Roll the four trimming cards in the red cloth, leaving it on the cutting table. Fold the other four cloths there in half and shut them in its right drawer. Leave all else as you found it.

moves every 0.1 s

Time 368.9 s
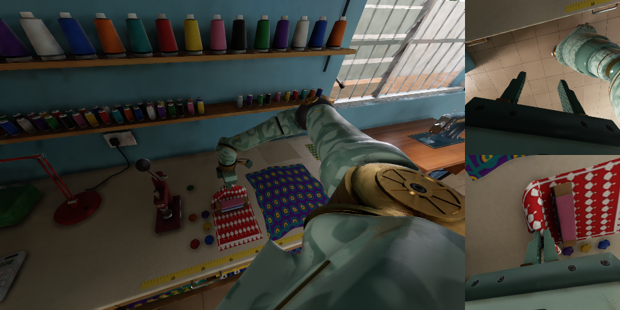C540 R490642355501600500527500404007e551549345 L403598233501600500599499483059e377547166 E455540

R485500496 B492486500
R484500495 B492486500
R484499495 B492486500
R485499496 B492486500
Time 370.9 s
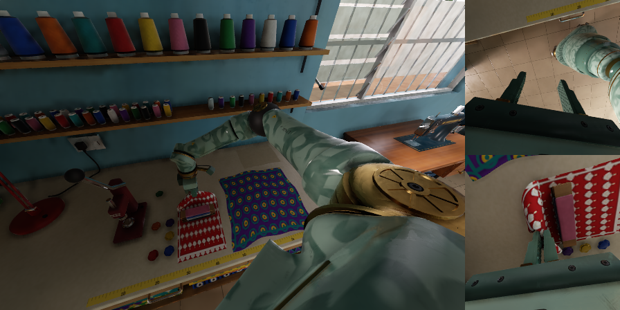C540 R455642345501600500527500404007e519552343 L403598233501600500599499483059e378546166 E455540

R486499496 B492486500
R486499496 B492486500
R485499496 B492486500
R486500496 B492487499
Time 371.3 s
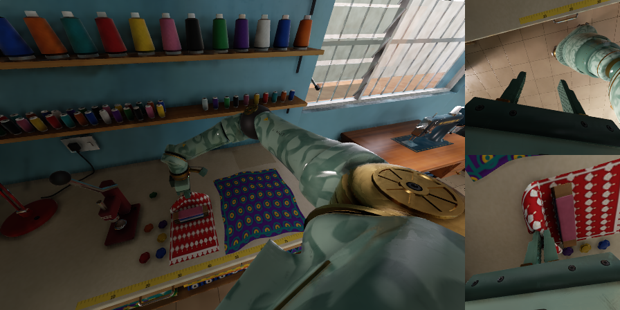C540 R448642343501600500527500404007e512553341 L403598233501600500599499483059e377546165 E455540

R486499496500500501500 B493488499
R486499496 B493488500
R487500496 B493488500
R488500496 B493488500
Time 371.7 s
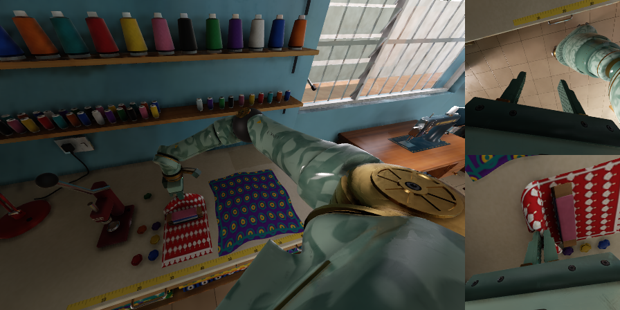C540 R442642341500600500527500404007e507554338 L403598233501600500599499483059e377546165 E455540

R489499497 B494489500
R488499496 B494490500
R488500497 B494490500
R489500497 B494490500
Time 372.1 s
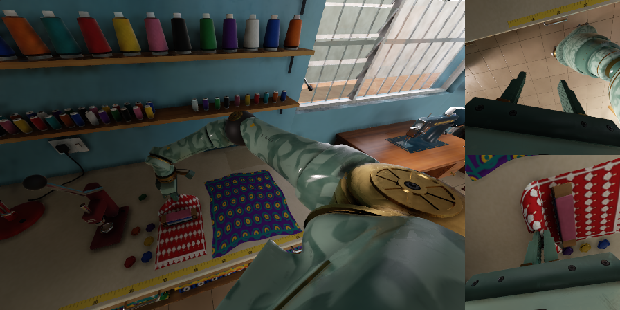C540 R437642340500600500527500404007e502555336 L403598233501600500599499483059e378546165 E455540

R491499497 B495491500
R491499497 B495492500
R491499497 B495492500
R491499497 B495492500
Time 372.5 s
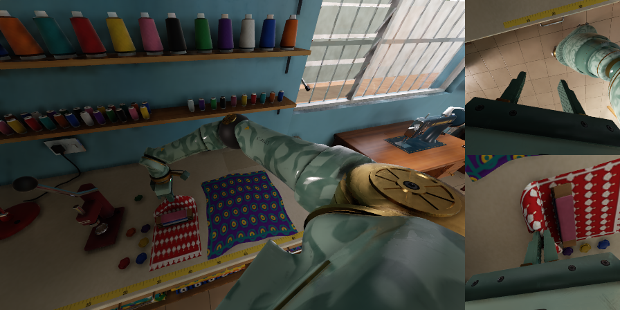C540 R432642339500600500527500404007e498556334 L403598233501600500599499483059e377546165 E455540

R493499498 B496493500
R493500498 B496494500
R493500499 B497494500
R494500498 B497494500
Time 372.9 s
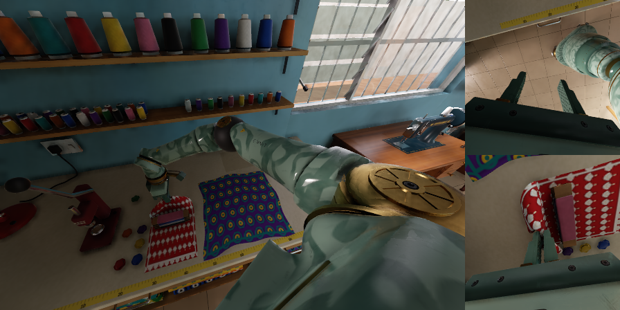C540 R429642338500600500527500404007e495557331 L403598233501600500599499483059e377546165 E455540

R496500498 B497495500
R497500498 B497496500
R496499498 B498497500
R496499499 B499497500
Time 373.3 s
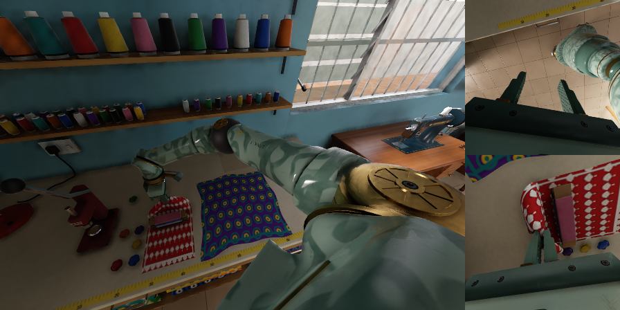C540 R427642337500600500527500404007e493557330 L403598233501600500599499483059e377546165 E455540

B499498500
R499500500 B499498500
hold
hold
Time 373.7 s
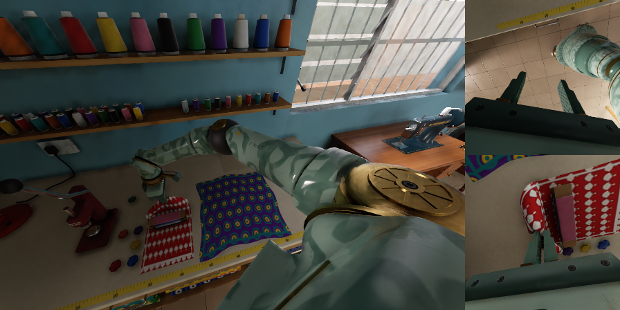C540 R426642337500600500527500404007e492557329 L403598233501600500599499483059e377546165 E455540

hold
hold
hold
hold
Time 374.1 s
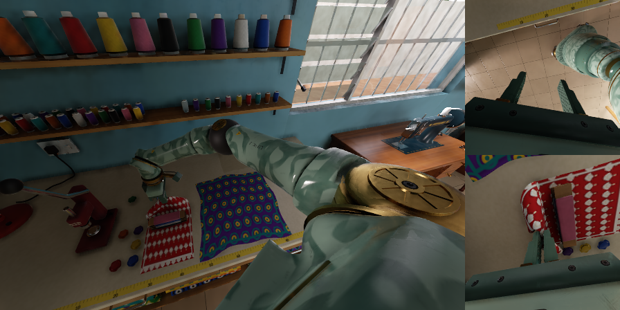C540 R426642337500600500527500404007e492557329 L403598233501600500599499483059e377546165 E455540

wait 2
L500501500
L501503500
R500499499e501501503 L501505500e499504500
Re502502506 L500507500e499506500
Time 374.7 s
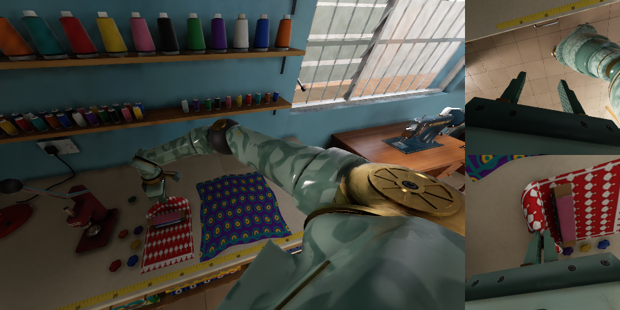C540 R426641337500600500527500404007e492557330 L403598233501600500599499483059e377547165 E455540

R501499500e502503507 L500508500e498508500
R500497501e502502506 L500510500e498510501
Re502503506 L501513499e498512501
Re502504507 L501514499e498514501
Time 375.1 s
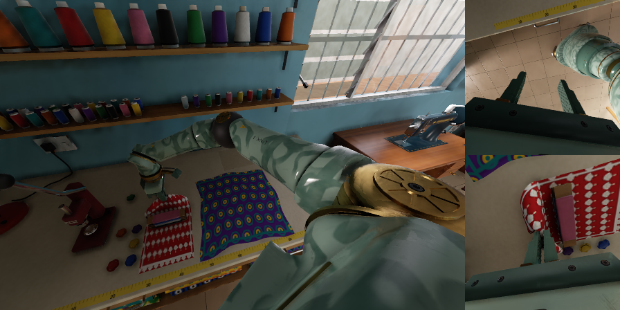C540 R427635336500600500527500404007e495553331 L404598232501600500599499483059e378546164 E455540

Re503505508 L500516500e497516501
Re503506509 L500517500e497517501
Re503506509 L500519500e497519502
Re503506509 L500519500e497520502
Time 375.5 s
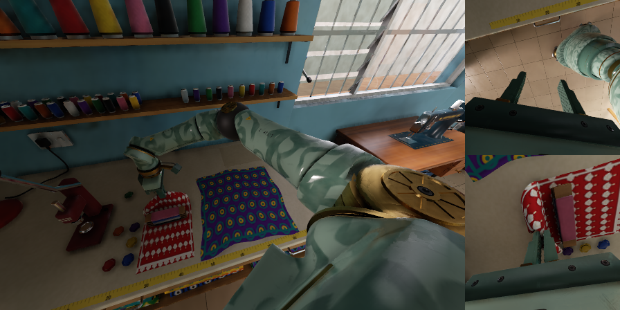C540 R430627334500600500527500404007e498547333 L406598230501600500599499483059e378545163 E455540

R500498499e502507509 L500520500e496521502
Re503508509 L501521499e496522502
Re502508508 L500521500e496522502
Re502507508 L500522500e496521502
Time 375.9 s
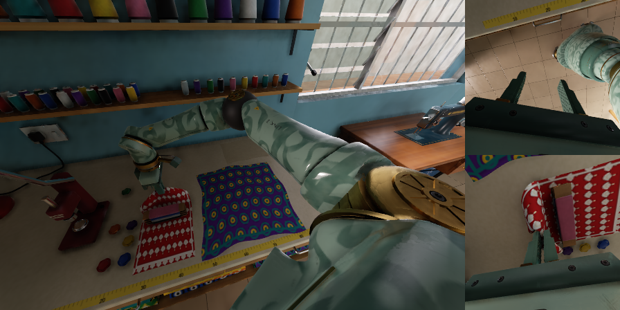C540 R432618331500600500527500404007e502541335 L409598227501600500599499483059e379545161 E455540

Re502508508 L501522499e496522502
R501500499e502509508 L501522499e496522502
Re502508507 L500521500e495522503
Re501509507 L500521500e495522503
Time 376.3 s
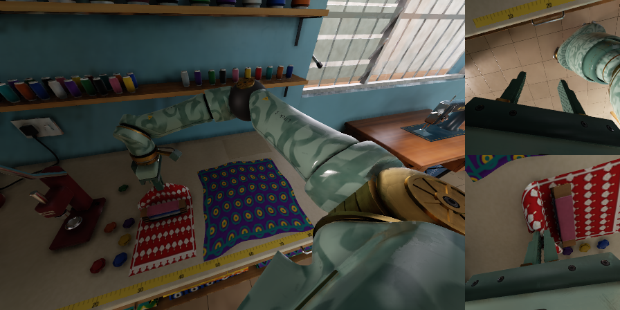C540 R435609329500600500527500404007e505536336 L412598225501600500599499483059e380547160 E455540

Re501509507 L500520500499500499500e495522503
Re501509506 L500522500e495522504
R500500500e501508506 L499522501498500499500e495521505
Re500508505 L498521502498500498500e495520505
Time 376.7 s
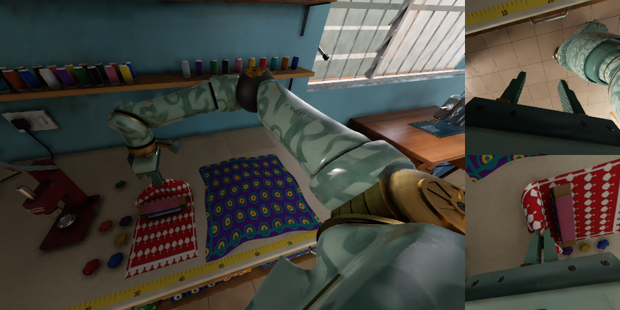C540 R438600326500600500527500404007e509531335 L414598222502600498599498483059e381547158 E455540

Re500507505 L499519502e496518504
Re500506504 L499517501499500499500e496516503
R501500499e500505503 L499515500499500499500e497514503
R501501499e500505503 L499512500499500499500e498512502
